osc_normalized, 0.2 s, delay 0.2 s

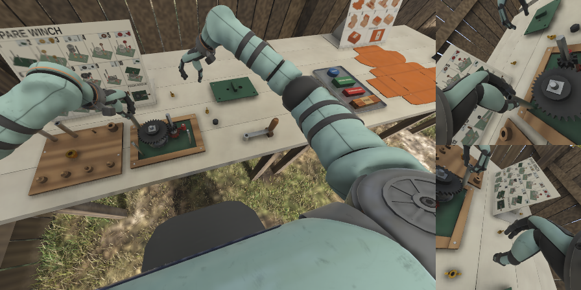R 630 -78 146, 0 0 -100, 57 82 0, 44, tips 13 11 105, 20 68 105, 5 68 105. L 529 159 120, 0 0 -100, -91 42 0, 9, tips 14 -29 105, 20 -50 105, 6 -51 105. Base. Camera 129 -20 500, 47 -17 -87, -28 -96 4

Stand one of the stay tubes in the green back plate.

[0.000, 0.000, 0.000, 0.000, 0.000, 0.000, -0.10, 0.000, 0.000, 0.000, 0.000, 0.000, 0.000, 0.000, 0.000, 0.000, 0.000, -0.002, -0.058, 0.000, 0.000, 0.000, 1.00, 0.000, 0.000, 0.000, 0.000, 0.000, 0.000, 0.000, 0.000, 0.000, 0.000, 0.000, 0.000]
